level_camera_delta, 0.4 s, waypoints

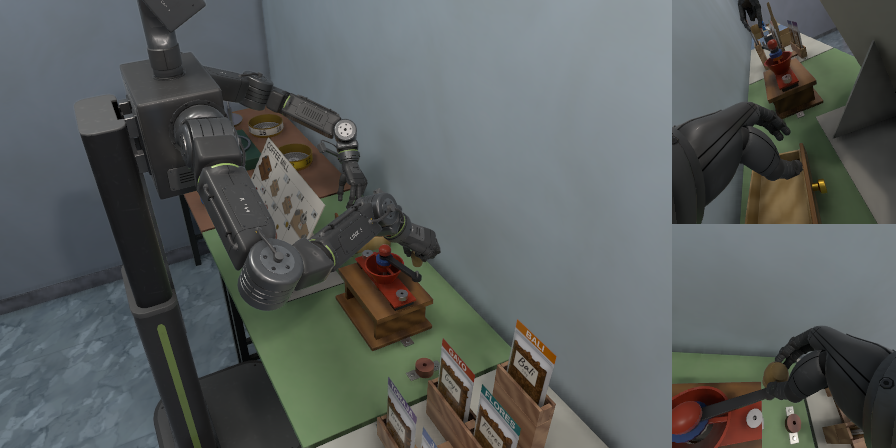R 150 800 1020, 2 94 34, 100 1 -7, 25, tips 13 18 105, 20 56 105, 6 55 105, -9 36 47, -18 35 43. L -15 899 1400, -28 94 -19, -54 0 84, 38, tips 13 -14 104, 20 -64 105, 5 -65 105, -8 -34 55, -18 -33 50. Base. Camera 1058, -3 57 82, 100 5 0

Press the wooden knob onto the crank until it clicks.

R499509493500503500485t502520495i499491497m499489496r500500500l501499501 L500500500500500500501t500500500m500499500r500500500l500500500 B500500500
